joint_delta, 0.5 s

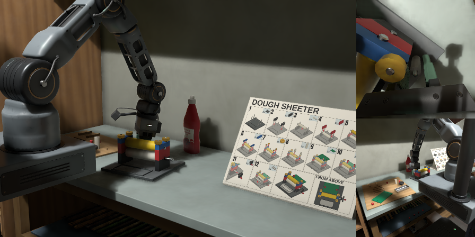R joints 0 44 108 9 37 27, 469 18 46, -14 10 -99, 57 82 0, 29. Torso joints 450. Base. Camera -605 -1067 483, 74 64 -22, 66 -75 0

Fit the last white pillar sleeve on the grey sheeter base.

R486388523476591482500 B500500500
